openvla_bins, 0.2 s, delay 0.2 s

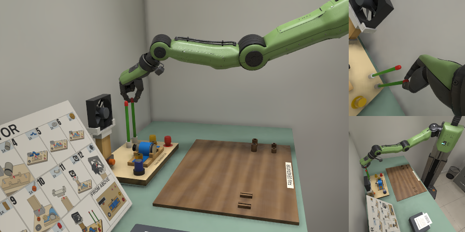R -147 -59 1139, -1 77 64, -100 -1 0, 0, tips 14 37 124, 16 59 125, 7 45 63, -10 43 56. Base. Camera 428, -3 -96 -27

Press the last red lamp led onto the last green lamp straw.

128 128 128 128 128 128 0 128 128 128 128 128 128 128 128 128 128 128 128 128 128 128
